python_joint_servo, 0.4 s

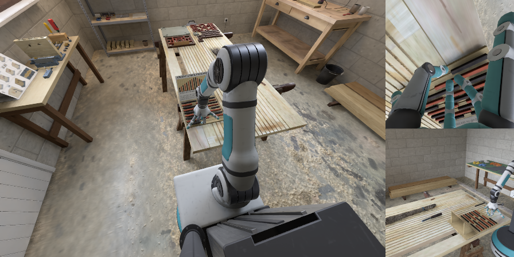R joints 4 29 115 0 37 -9, 536 -34 810, 0 -1 -100, 99 10 0, 21, tips 0 -18 147, 113 -37 129, 10 15 147, -11 15 146, -113 -37 129. Torso joints 604. Base. Head -15 56. Camera 11 168 1538, 54 -14 -83, -26 -97 0
arm.servo_j([0.069, 0.499, 1.999, -0.009, 0.645, -0.163])
arm.gripper.move(0.021)
arm.move_thumb(0.000, -0.018, 0.147)
arm.move_index(0.113, -0.037, 0.129)
arm.move_middle(0.010, 0.015, 0.147)
arm.move_ring(-0.011, 0.015, 0.146)
arm.move_little(-0.113, -0.037, 0.129)
torso.move(0.604)
base.move(0.000, 0.000, 0.000)
head.move(-0.260, 0.978)

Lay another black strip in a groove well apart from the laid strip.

arm.servo_j([-0.012, 0.543, 1.949, 0.005, 0.650, 0.006])
arm.move_thumb(0.000, -0.018, 0.146)
arm.move_index(0.112, -0.036, 0.130)
arm.move_little(-0.113, -0.037, 0.130)
head.move(-0.257, 0.978)
